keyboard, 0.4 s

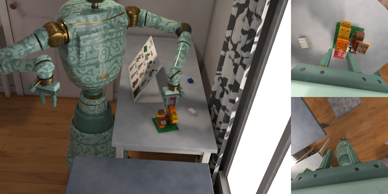R -386 955 1187, 0 100 0, -96 0 28, 45. L 229 1143 1466, 1 100 0, -95 1 -30, 45. Base. Camera 1265, 4 60 80, 100 -7 0

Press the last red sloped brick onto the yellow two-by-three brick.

L> d31 r33 w7 q20 z12
